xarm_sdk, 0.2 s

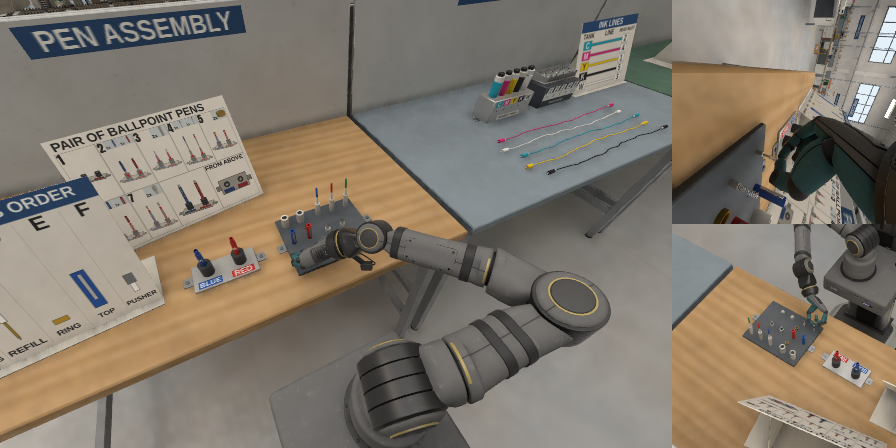R 423 18 42, 76 12 -64, -15 99 0, 0, tips 14 31 90, 16 44 92, 5 37 60. Base. Camera 10 123 615, 60 -29 -74, -44 -90 0
arm.set_servo_cartesian([422.6, 17.9, 42.2, 179.8, 50.0, -171.2])
arm.set_gripper_position(0)
arm.move_thumb(14.4, 30.8, 90.3)
arm.move_index(16.0, 44.1, 91.9)
arm.move_middle(5.3, 36.8, 60.5)
base.move(0.0, 0.0, 0.0)

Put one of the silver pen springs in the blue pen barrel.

arm.set_servo_cartesian([430.2, 39.3, 60.1, 179.7, 50.0, -171.3])
arm.move_thumb(14.5, 31.3, 89.9)
arm.move_index(16.2, 43.5, 91.8)
arm.move_middle(5.2, 36.8, 60.3)
